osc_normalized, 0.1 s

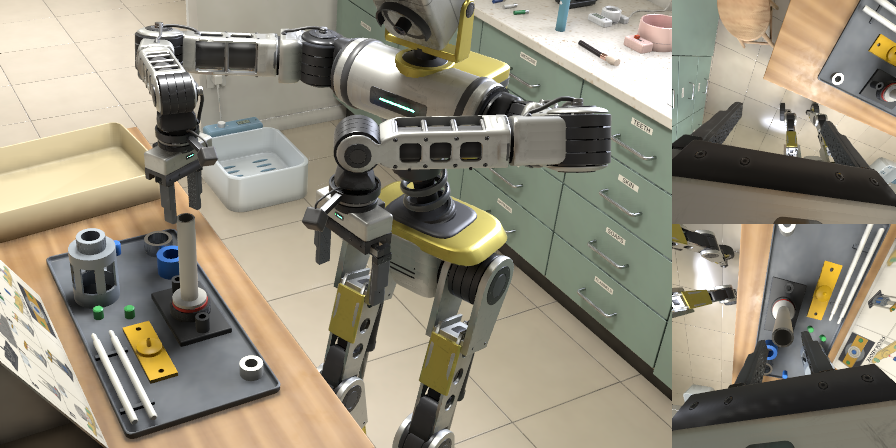R 431 -196 1067, 0 2 -100, 100 7 0, 47. L 456 177 1126, 0 0 -100, -21 -98 0, 110. Camera 1332 833 1909, -66 -52 -54, -64 77 4

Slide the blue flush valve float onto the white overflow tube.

[0.000, -0.097, 0.009, 0.092, 0.021, 0.027, 0.14, 0.000, 0.000, 0.000, 0.000, 0.000, 0.000, -1.00]
